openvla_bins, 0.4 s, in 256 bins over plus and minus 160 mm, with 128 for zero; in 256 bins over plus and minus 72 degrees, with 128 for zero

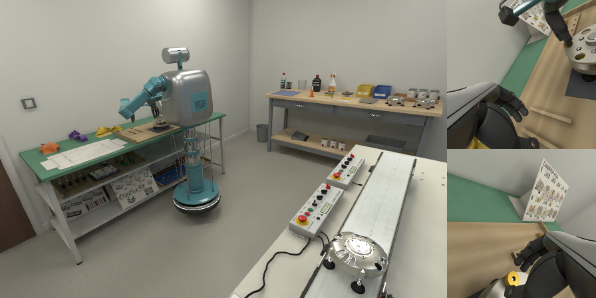R -678 -328 2339, 4 91 41, 17 -41 90, 34, tips 15 23 124, 23 71 125, 7 71 125. L -840 -264 2162, 5 91 41, 28 38 -88, 37, tips 15 -21 124, 24 -73 125, 7 -73 125. Base. Camera 739, -4 -91 -41

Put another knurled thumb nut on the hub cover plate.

137 111 146 127 105 118 102 128 128 128 128 128 128 128 128 128 95 131 190 126 102 117 100 128 128 128 128 128 128 128 128 128 128 128 128
